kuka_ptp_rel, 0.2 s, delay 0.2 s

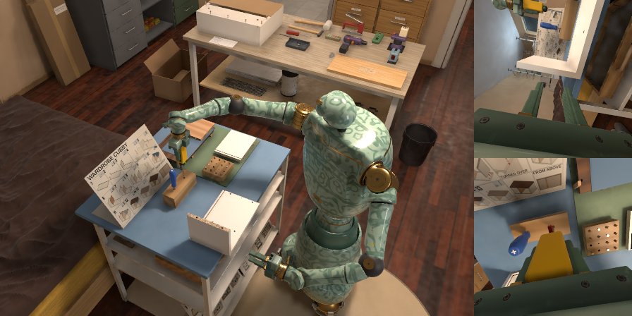R joints 108 46 -94 50 -127 116 24, 608 -468 231, 0 -4 -100, -86 -51 2, 42. L joints 55 40 -81 79 15 38 108, 574 86 73, 49 -87 3, 5 -1 -100, 34. Torso joints 271. Base. Camera 1145 877 1562, -39 -61 -69, -85 53 0

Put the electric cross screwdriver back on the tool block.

R: PTP_REL {A1 -0.82, A2 0.05, A3 0.32, A4 0.20, A5 0.19, A6 -0.82, A7 0.62}
R: GRIP(1.4)
L: PTP_REL {A1 0.02, A2 -0.03, A3 -0.02, A4 -0.05, A5 -0.01, A6 0.01, A7 0.02}
